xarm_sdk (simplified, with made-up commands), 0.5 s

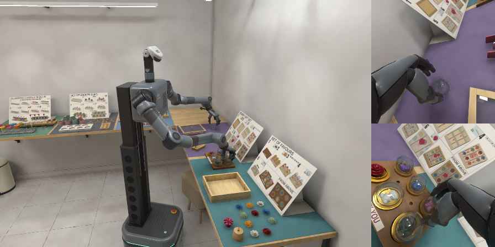R 585 34 47, 0 -2 -100, 64 76 -1, 59, tips 16 9 124, 27 84 125, 6 84 125, -13 40 66. L 403 676 74, -1 0 -100, -94 33 1, 63, tips 16 -7 123, 27 -87 124, 6 -86 124, -13 -41 67. Base. Camera 652 -1449 871, -23 91 -35, 97 24 -1
right.set_servo_cartesian([584.5, 34.0, 47.3, -179.3, 0.8, 139.9])
right.set_gripper_position(522)
right.move_thumb(16.3, 9.0, 123.9)
right.move_index(27.0, 84.5, 125.0)
right.move_middle(5.6, 84.3, 124.8)
right.move_ring(-13.1, 40.3, 66.4)
left.set_servo_cartesian([403.1, 676.3, 74.5, 179.6, -0.2, -109.3])
left.set_gripper_position(557)
left.move_thumb(16.2, -7.1, 123.4)
left.move_index(27.2, -86.6, 124.5)
left.move_middle(5.6, -86.5, 124.2)
left.move_ring(-13.1, -40.5, 66.6)
base.move(0.0, 0.0, 0.0)

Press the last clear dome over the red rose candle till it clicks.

right.set_servo_cartesian([584.4, 33.8, 47.4, -179.3, 0.8, 139.9])
right.move_thumb(16.4, 9.1, 124.0)
right.move_index(26.8, 84.3, 125.0)
right.move_middle(5.6, 84.8, 124.8)
right.move_ring(-13.3, 40.4, 66.1)
left.set_servo_cartesian([402.6, 680.3, 56.4, 180.1, -0.3, -109.3])
left.set_gripper_position(560)
left.move_thumb(16.3, -7.3, 123.4)
left.move_index(26.9, -86.4, 124.5)
left.move_middle(5.6, -86.7, 124.2)
left.move_ring(-13.3, -40.4, 66.0)
